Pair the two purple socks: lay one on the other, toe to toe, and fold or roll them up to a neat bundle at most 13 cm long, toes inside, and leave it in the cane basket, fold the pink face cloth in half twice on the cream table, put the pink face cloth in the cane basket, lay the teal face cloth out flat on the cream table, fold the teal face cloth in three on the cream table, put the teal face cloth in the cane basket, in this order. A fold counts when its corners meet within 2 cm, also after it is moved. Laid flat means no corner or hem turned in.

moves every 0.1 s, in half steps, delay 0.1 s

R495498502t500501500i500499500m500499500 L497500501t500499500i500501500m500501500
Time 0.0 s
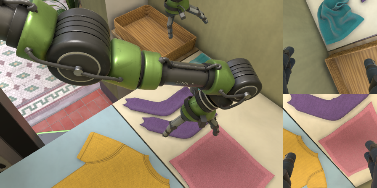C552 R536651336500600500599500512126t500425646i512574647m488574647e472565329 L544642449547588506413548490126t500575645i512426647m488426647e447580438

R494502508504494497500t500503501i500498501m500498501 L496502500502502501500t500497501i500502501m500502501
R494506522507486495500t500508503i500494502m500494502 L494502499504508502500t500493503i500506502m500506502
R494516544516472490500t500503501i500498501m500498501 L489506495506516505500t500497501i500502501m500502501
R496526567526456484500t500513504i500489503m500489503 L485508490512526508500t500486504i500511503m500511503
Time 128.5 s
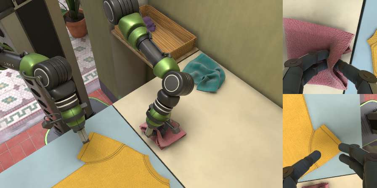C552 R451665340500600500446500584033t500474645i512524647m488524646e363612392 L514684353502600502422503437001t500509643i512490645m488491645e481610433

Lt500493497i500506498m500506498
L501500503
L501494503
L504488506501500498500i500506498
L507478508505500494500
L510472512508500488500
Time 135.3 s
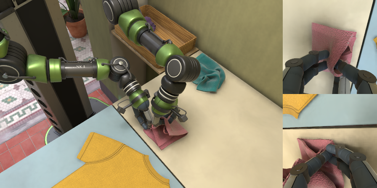C552 R505688362530588463445548568000t500496646i512502647m488502646e399620375 L521670357511599509423514438000t500508643i512491645m488491645e480611435

L524490519
L523492520
L519494516
L514496511
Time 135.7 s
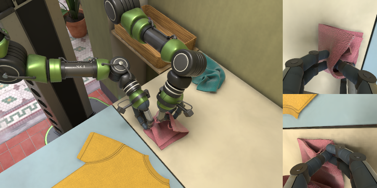C552 R505688362530588463445548568000t500496646i512502647m488502646e399620375 L525668361511599509423514438000t500508643i512491645m488491645e481611436

L508498506
hold
hold
hold
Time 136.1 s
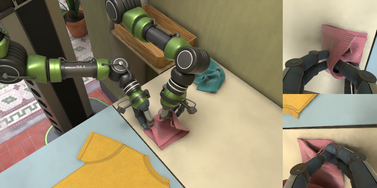C552 R505688362530588463445548568000t500496646i512502647m488502646e399620375 L527668362511599509423514438000t500508643i512491645m488491645e482611437

R503502495504500502500
R507498490506500505500t500508496
R508498488511500510500t500504497i500497498m500498499
R507500490514500511500t500501499i500500499m500501500
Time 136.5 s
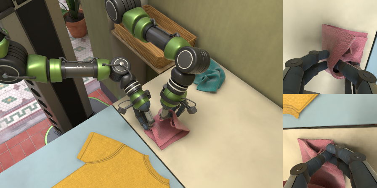C552 R506687361528589465444545569000t500496646i512502647m488502647e400620375 L527668362511599509423514438000t500508643i512491645m488491645e482611437

R506500492514500511500t500490499i500511499m500511500
R506498492512500508500t500497500i500504500m500504500
R506498492510500507500t500490500i500513500m500513500
R504500493508500506500t500497500i500509500m500508500
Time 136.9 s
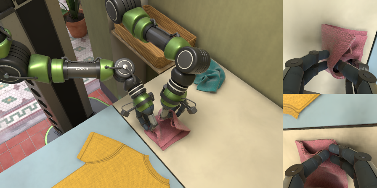C552 R507687359522593473441536573000t500490645i512507646m488507646e401620375 L527668362511599509423514438000t500508643i512491645m488491645e482611437

R503500495t500489500i500517500m500517500
R503500495503500504500t500496500i500511500m500510501
R502500496t500491500i500516500m500516501
R502502496i500513501m500513501
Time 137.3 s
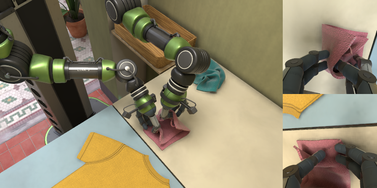C552 R508687358520595476440531574018t500483646i512518645m488518645e403620375 L527668362511599509423514438000t500508643i512491645m488491645e482611437

Ri500512501m500512501
hold
Rt500503499i500503501m500502501
Rt500507498i500497500m500496500
Rt500508498i500496500m500495500
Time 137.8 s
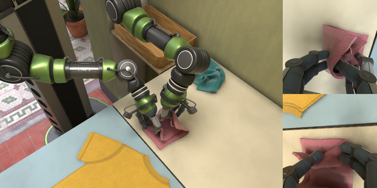C552 R508686358520595476440531574031t500478645i512526645m488526645e403620376 L527668362511599509423514438000t500508643i512491645m488491645e482611437

hold
Ri500498500
Rt500502499i500498500m500498500
Rt500500501i500500501m500500501
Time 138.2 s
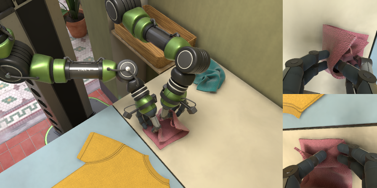C552 R508687358519595476440531574018t500486643i512522645m488520645e403620376 L527668362511599509423514438000t500508643i512491645m488491645e482611437

R497498501497500496500t500499501
R494492499495500496500t500498501i500502501
R482480496495500496500t500497501m500501501
R468470493495500497500t500493501i500502501m500503501
R447462485t500491501
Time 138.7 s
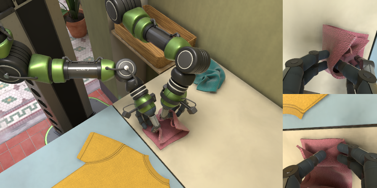C552 R507685358521594474441533573020t500484644i512522646m488521646e401620375 L527668362511599509423514438000t500508643i512491645m488491645e482611437

R427460480500502500500t500492501i500502501m500503500
R409460471507504504500
R396462467512504508500
R384464464516506512500m500501500
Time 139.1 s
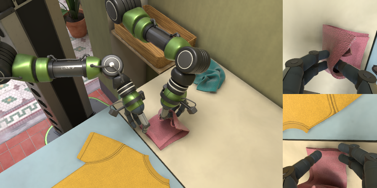C552 R496678354521594474441533574031t500475646i512524647m488523647e389620374 L527668362511599509423514438000t500508643i512491645m488491645e482611437

R379466461522508515500
R374466461523508516500
R374468461523508518500
R378470463521508517500
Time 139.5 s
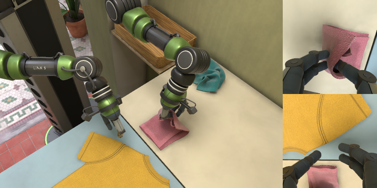C552 R475672347512598486442519580032t500475646i512524647m488524646e372616378 L527668362511599509423514438000t500508643i512491645m488491645e482611437

R390472466519508516500
R415478474515506514500
R440486482511504510500
R467494491
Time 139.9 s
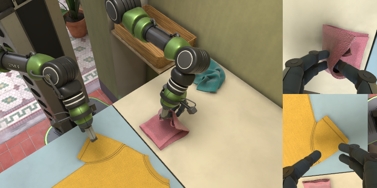C552 R455666341502600498445503583032t500475646i512524647m488524646e364612389 L527667362511599509423514438000t500508643i512491645m488491645e482611437

hold
hold
hold
L492508498501498498500
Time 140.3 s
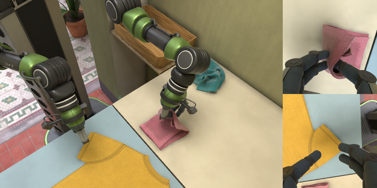C552 R451665340500600500446500584032t500475646i512524647m488524646e363612392 L527668362511599509423514438000t500508643i512491645m488491645e482611437

L486518493504498495500
L477532489505496494500
L471542482506496492500
L470550483506496492500
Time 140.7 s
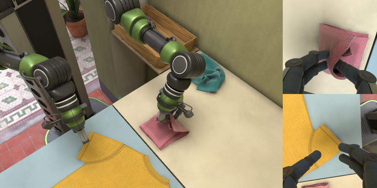C552 R451665340500600500446500584032t500475646i512524647m488524646e363612392 L525671360513598511425518437000t500508643i512491645m488491645e481611436

L475552483504496493500
L481548489503498495500i500507497
L486544491
L491534496
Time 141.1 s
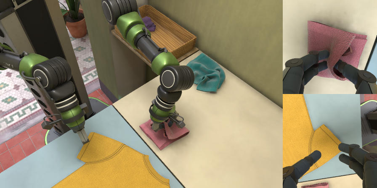C552 R451665340500600500446500584032t500475646i512524647m488524646e363612392 L521680358517597515427522436000t500508643i512491645m488491645e479611434

L493526496
L496516498
L497508501
hold
